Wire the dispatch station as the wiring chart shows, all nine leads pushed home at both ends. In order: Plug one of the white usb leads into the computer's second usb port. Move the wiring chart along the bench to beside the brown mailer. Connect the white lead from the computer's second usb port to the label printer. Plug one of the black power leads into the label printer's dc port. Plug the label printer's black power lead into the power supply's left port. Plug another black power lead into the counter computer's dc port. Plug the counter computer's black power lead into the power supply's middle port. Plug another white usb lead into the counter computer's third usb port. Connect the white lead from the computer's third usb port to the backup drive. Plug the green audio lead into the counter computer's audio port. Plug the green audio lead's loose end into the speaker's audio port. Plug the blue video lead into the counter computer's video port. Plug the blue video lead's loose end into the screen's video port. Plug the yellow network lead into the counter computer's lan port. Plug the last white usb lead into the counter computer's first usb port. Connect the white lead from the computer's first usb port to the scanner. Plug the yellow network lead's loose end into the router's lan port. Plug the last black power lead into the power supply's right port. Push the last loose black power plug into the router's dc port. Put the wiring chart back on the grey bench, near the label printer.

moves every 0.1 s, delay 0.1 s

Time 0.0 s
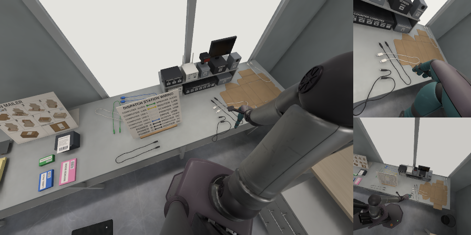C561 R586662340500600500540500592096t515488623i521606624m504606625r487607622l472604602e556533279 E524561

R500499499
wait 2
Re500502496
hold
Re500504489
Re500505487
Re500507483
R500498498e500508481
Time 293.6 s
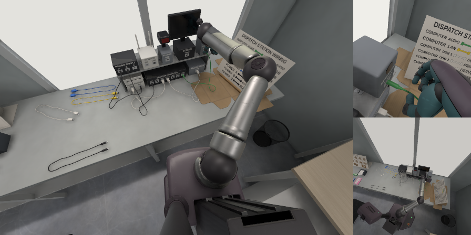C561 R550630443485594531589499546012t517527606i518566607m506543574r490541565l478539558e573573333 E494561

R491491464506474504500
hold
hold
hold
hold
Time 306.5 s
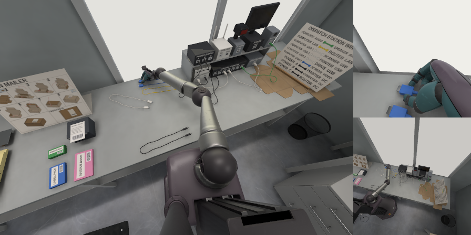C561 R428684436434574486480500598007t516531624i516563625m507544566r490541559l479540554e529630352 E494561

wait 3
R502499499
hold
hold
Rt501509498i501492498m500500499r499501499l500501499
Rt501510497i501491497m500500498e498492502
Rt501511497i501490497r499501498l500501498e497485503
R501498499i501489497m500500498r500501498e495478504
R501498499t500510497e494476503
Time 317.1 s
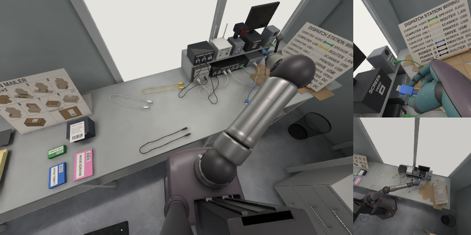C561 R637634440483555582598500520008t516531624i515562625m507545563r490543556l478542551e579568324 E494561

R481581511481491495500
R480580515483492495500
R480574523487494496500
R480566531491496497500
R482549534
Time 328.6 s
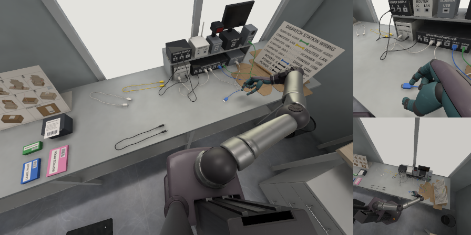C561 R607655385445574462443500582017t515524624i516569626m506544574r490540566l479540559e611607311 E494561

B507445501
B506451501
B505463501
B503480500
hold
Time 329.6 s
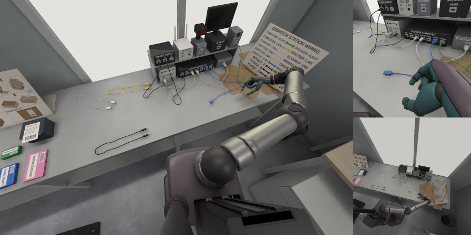C561 R606656385445574462443500582017t515524624i516569626m506544574r490540566l479540559e607607310 E494561

hold
R485503503
R471506508
R454511514
R444513517
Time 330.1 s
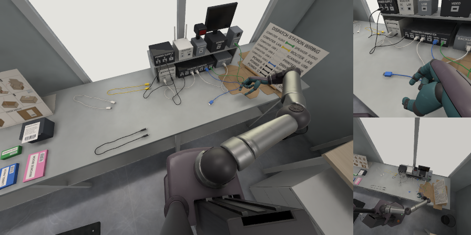C561 R600658387445574461442500582017t515524624i516569626m506544574r490540566l479540559e607606309 E494561

R437515519
R435517520
R438522518e497506507
R446529516
R462533510
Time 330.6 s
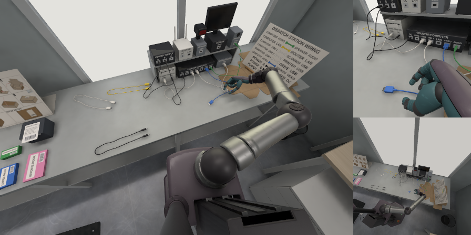C561 R577665394445574461442500582017t515524624i516569626m506544574r490540566l479540559e606606310 E494561

R479533505
R492524501
R497514500
R498505500501500499500
hold
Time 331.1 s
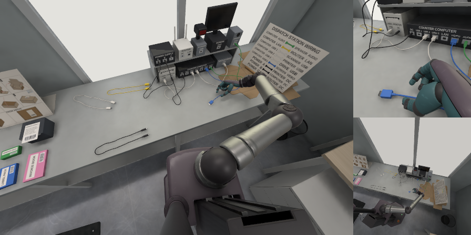C561 R572674396445574462443500582017t515524624i516569626m506544574r490540566l479540559e605610312 E494561

R499500499
hold
R500497499
R499483498
R496471497500497500500
R485473490500490500500
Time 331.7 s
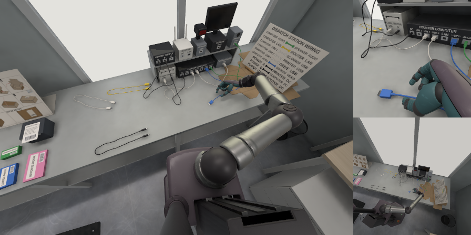C561 R572673396445574462442500582017t515524624i516569626m506544574r490540566l479540559e606608311 E494561

R476487485500483500500
R476509485499484500500
R484523490499489500500
R493523494
R497515497
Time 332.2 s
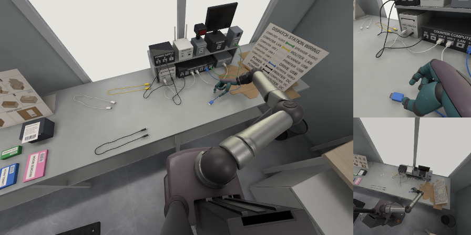C561 R566672392452574453430500572017t515524624i516569626m506544574r490540566l479540559e604608315 E494561

hold
hold
hold
hold
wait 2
R491508492501499500500
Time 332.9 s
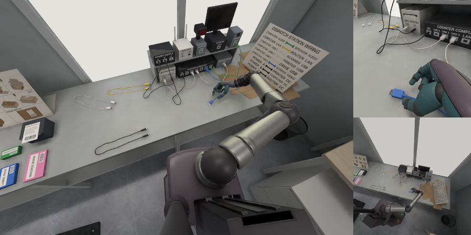C561 R566675391453574452430500571017t515524624i516569626m506544574r490540566l479540559e603609315 E494561

R484517485
R481524482e508511488
R483525484
R489518489
hold
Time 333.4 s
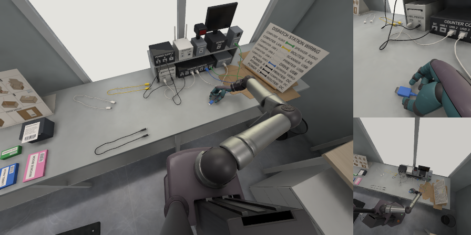C561 R560682386453574452429500570017t515524624i516569626m506544574r490540566l479540559e606612312 E494561

hold
Rt500505500i500494500
hold
Ri500494500
Rt500504500i500493500
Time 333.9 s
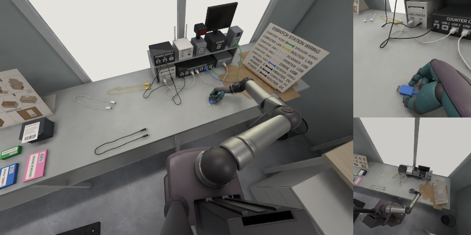C561 R560683386453574453429500570010t515529624i516564626m506544574r490540566l479540559e606613312 E494561

Ri500493500
Rt500502500i500496499
Rt500507498i501492497m500500499r500500499l500500499
Rt501513496i502487495m500500497r500500497l500500497
Rt501515495i502486495l501500497
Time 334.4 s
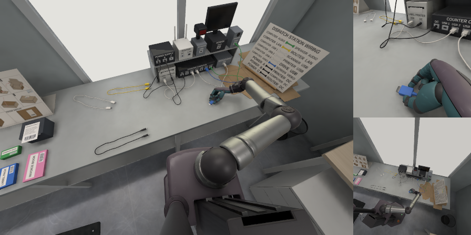C561 R560683386453574453429500570008t515529624i515560626m506544573r490540565l478540558e606613312 E494561

Rt501516495i502485495m500500497r500500497
Rm500500497r500500497l501501498
Rt501515496m500500497l500501498
Rm500500497r500500497l500500498
Rm500500497r500500497l500500498
hold
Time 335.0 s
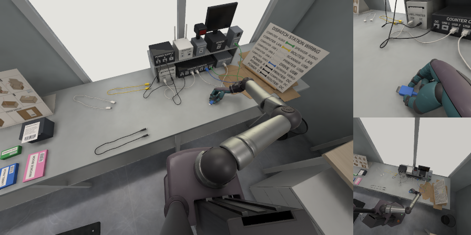C561 R560683386453574453429500570008t515530624i515560626m506544567r490540559l479540553e606613312 E494561

Rm500500497r500501498l500501498
hold
R499500500m500500497r500501498
hold
hold
Rm500501499r499502499l500501499
R499500499
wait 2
R499483499t502522493i504479492
R500465500500502500500t502526490i504475489
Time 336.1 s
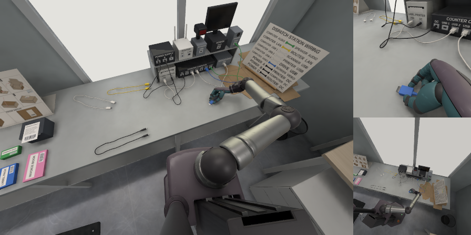C561 R560683386453574452429500570008t515530624i515560626m506545563r490543556l478542551e606613312 E494561

R503446508501509500500i505474489
R507437516501518500500
R512442525500528500500t506524491i501473488
R514452531500535500500
R515463535500539500500e507472475
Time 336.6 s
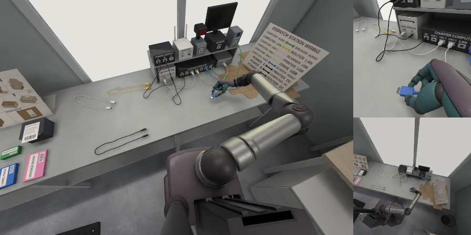C561 R562664392445575462443500582007t514531624i515560626m506545563r490543556l478542551e608599305 E494561

R516471536500540500500e505474477
R515474537501541500500e501470481
R516476537501541500500e496465487
R515476536501541500500e490458492
R515476536500541500500e483453499
